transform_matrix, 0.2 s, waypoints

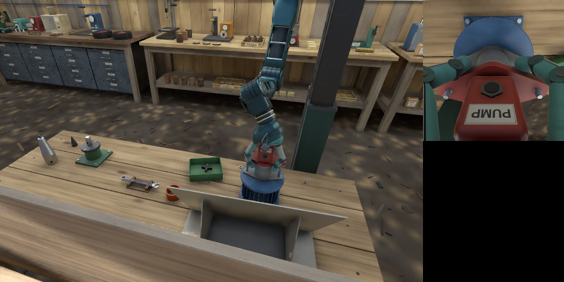R 51 422 181, -1 0 -100, 89 -46 -1, 74, tips 0 -41 152, 35 20 152, -48 28 153. Base. Camera 3 1066 692, 29 -78 -56, -94 -34 -1
matrix: 0.457 0.890 -0.007 0.051 0.890 -0.457 0.001 0.422 -0.003 -0.007 -1.000 0.181; gripper: 0.074; thumb: 0.000 -0.041 0.152; index: 0.035 0.020 0.152; middle: -0.048 0.028 0.153
base: 0.000 0.000 0.000

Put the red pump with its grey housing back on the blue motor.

matrix: 0.457 0.889 -0.007 0.051 0.889 -0.457 -0.003 0.420 -0.006 -0.005 -1.000 0.180; gripper: 0.104; thumb: 0.000 -0.061 0.152; index: 0.054 0.031 0.152; middle: -0.057 0.033 0.153
